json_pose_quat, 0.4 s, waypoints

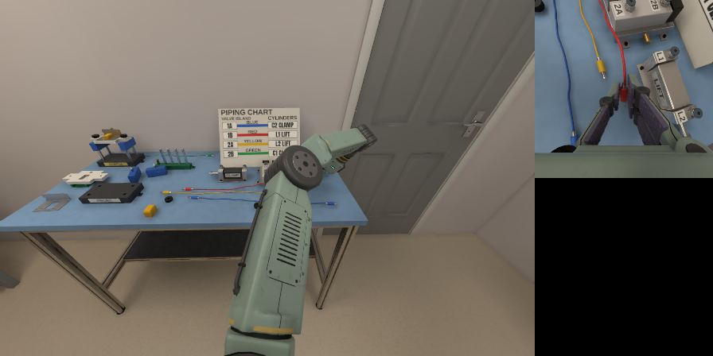R 787 -385 62, 40 41 -82, 83 -54 14, 11. Base. Camera 240 -25 488, 79 -24 -57, -29 -96 0
{"arm": {"position": [0.787, -0.385, 0.062], "rotation": [0.081, -0.828, -0.473, -0.290], "gripper": 0.011}, "base": [0.000, 0.000, 0.000]}

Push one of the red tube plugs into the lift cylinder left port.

{"arm": {"position": [0.815, -0.386, 0.104], "rotation": [0.148, -0.784, -0.350, -0.492], "gripper": 0.000}}
